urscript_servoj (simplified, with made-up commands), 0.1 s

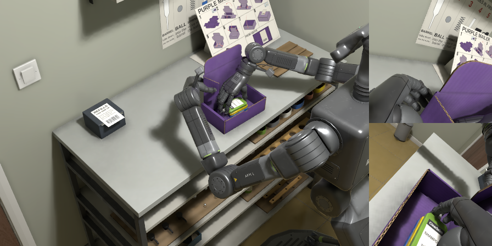R joints 59 20 -52 84 77 -79 -37, 489 -12 939, 1 0 -100, 8 100 0, 95, tips 15 -6 125, 21 97 126, 4 110 124, -12 101 121, -28 101 104. L joints 39 16 -11 94 62 -73 41, 556 74 1046, -10 -86 -50, -100 8 6, 47, tips 14 -15 124, 21 -77 125, 4 -77 125, -13 -77 122, -27 -79 109. Torso joints 326. Base. Camera -442 1069 2177, 55 -48 -68, -68 -73 -3
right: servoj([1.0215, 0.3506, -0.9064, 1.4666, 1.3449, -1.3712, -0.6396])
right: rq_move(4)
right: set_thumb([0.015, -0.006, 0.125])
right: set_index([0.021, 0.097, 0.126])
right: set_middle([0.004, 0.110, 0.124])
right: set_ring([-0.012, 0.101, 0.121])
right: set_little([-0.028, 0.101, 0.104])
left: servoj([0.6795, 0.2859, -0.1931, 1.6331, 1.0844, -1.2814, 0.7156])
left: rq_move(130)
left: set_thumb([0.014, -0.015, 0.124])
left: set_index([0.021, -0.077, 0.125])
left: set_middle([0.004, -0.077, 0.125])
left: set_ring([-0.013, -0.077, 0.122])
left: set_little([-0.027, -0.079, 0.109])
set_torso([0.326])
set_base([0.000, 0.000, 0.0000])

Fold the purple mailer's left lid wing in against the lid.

right: servoj([1.0131, 0.3522, -0.9088, 1.4612, 1.3440, -1.3677, -0.6442])
right: rq_move(44)
right: set_thumb([0.015, 0.009, 0.127])
right: set_index([0.021, 0.094, 0.127])
right: set_middle([0.004, 0.098, 0.126])
right: set_little([-0.028, 0.101, 0.105])
left: servoj([0.6956, 0.2701, -0.2082, 1.6318, 1.0641, -1.2795, 0.7379])
left: rq_move(156)
left: set_thumb([0.015, -0.023, 0.123])
left: set_index([0.021, -0.075, 0.125])
left: set_middle([0.004, -0.077, 0.124])
left: set_ring([-0.013, -0.073, 0.122])
left: set_little([-0.027, -0.076, 0.109])
set_base([0.000, 0.000, 0.0001])
